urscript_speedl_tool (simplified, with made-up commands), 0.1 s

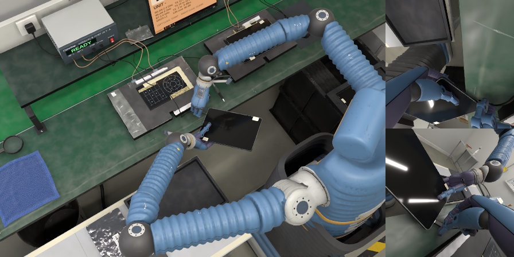R 102 1658 843, 1 100 2, -35 2 -93, 5, tips 16 27 144, 15 59 142, 6 34 82, -9 31 70. L 132 1660 764, 51 23 83, -39 -80 46, 1, tips 11 -35 145, 24 -51 140, 11 -53 145, -9 -61 141. Camera 1678, 4 91 41, 100 -4 0

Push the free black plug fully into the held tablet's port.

right: speedl(in_tool([0.000, 0.000, 0.000, 0.00, 0.00, 0.00]), a=5)
right: rq_move(254)
right: set_thumb([0.009, 0.041, -0.008])
right: set_index([0.000, 0.000, 0.000])
right: set_middle([0.000, 0.000, 0.000])
right: set_ring([0.000, 0.000, 0.000])
left: speedl(in_tool([0.000, 0.000, 0.000, 0.00, 0.00, 0.00]), a=5)
left: rq_move(255)
left: set_thumb([0.000, 0.000, 0.000])
left: set_index([0.000, 0.000, 0.000])
left: set_middle([0.000, 0.000, 0.000])
left: set_ring([0.000, 0.000, 0.000])
